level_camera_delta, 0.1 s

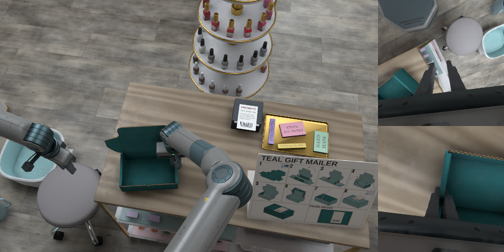R -69 1319 520, 0 100 -4, -100 0 -5, 9. L -456 1203 465, 3 100 1, -89 2 45, 30. Base. Camera 1339, -1 88 47, 100 1 0

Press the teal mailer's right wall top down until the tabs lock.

R507501513500489500491 L493501499499500503500 B500500500
